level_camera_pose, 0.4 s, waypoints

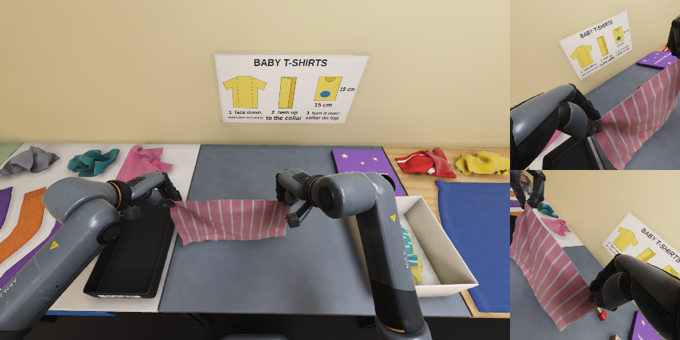R 75 488 326, -9 99 11, -41 -14 90, 0, tips 14 41 123, 24 48 124, 6 52 126, -13 48 121. L -218 490 322, 29 96 7, -21 14 -97, 0, tips 14 -41 123, 24 -49 124, 6 -49 125, -13 -48 121. Base. Head 0 49. Camera 748, 0 75 66, 100 0 0
R519622331491599511459486590000t500500500i500500500m500500500r500500500 L446622331529596507479514403000t500500500i500500500m500500500r500500500 B500500500 E500500

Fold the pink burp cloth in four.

R519630330492599512457486589000t508533483i498480490m500487493 L446630329528596508479514403000t507467483i498520490m500511494r499500500
